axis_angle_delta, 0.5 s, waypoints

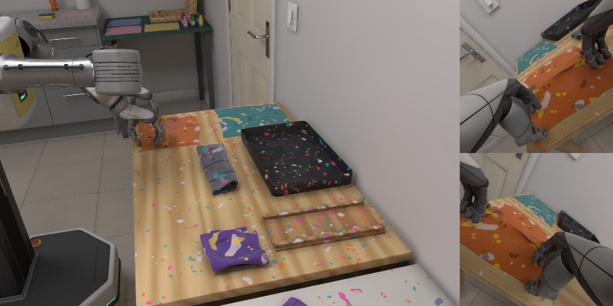R 475 -70 816, 1 2 -100, 100 2 1, 38, tips 14 24 134, 25 77 135, 7 78 135, -11 78 131. L 468 113 817, 2 -1 -100, -100 -2 -2, 37, tips 14 -24 134, 25 -77 135, 7 -77 135, -11 -78 131. Base. Camera 528 -1284 1427, 16 86 -49, 98 -20 -4

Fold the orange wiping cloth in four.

right position: 0.0 0.0 -0.3; rotation: 0.06 -0.69 -0.72 0.1; gripper: 3.7; thumb: 0.0 0.2 0.0; index: 0.0 -0.1 0.0; middle: 0.0 0.0 0.0; ring: 0.0 -0.3 0.0
left position: 0.1 0.0 -0.5; gripper: 3.6; thumb: 0.0 -0.1 0.0; index: 0.0 0.1 0.0; middle: 0.0 0.2 0.0; ring: 0.0 0.2 0.0
base: 0.0 0.0 0.0
